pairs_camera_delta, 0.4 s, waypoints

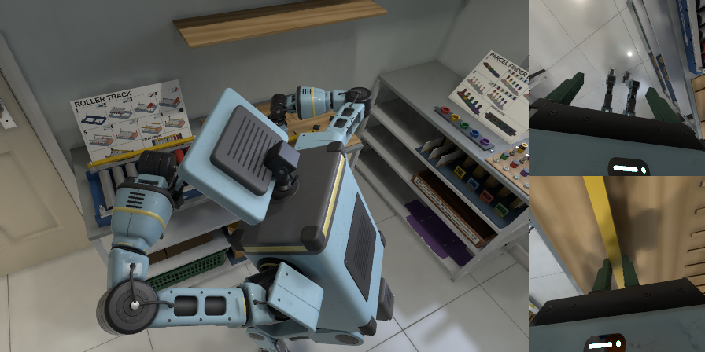R 45 -150 1559, -7 66 75, -45 -69 57, 19. L -261 114 961, -7 66 75, 31 -70 64, 110. Base. Camera 1880, 7 -66 -75

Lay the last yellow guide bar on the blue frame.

R: position x=-32 y=-27 z=-74 rotation rx=-0.1 ry=+0.0 rz=+0.0 grip=-10 | L: position x=+0 y=+0 z=+0 | base forward=+0 left=+0 turn_left=+0.0
